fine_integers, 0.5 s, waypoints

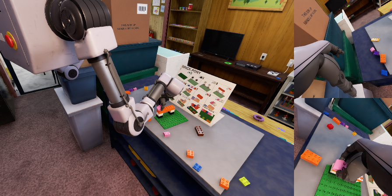R 445 -278 112, 0 0 -100, 60 80 0, 25, tips 15 26 124, 22 66 126, 5 66 125, -12 43 56, -28 41 51. L 470 275 352, 0 0 -100, -100 0 0, 96, tips 15 12 123, 26 -105 124, 5 -106 125, -16 -106 122, -40 -102 103. Base. Camera -233 -596 642, 72 45 -53, 56 -83 5
44513,-27814,11239,9839,29808,-26,2528,1517,2565,12409,2215,6597,12552,500,6590,12508,-1175,4272,5605,-2783,4052,5064,46982,27493,35230,-22210,22207,3,9600,1502,1201,12308,2592,-10544,12443,500,-10621,12530,-1612,-10634,12168,-3972,-10203,10318,0,0,0

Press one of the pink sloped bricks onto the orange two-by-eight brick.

44928,-26543,10487,7646,30437,-16,1043,2025,6135,10916,2016,4609,11855,500,4819,11701,-1167,4281,5608,-2761,4060,5057,46981,27490,35233,-22212,22207,-7,9600,1500,1198,12308,2592,-10543,12443,500,-10620,12530,-1612,-10634,12168,-3972,-10203,10318,1,0,0
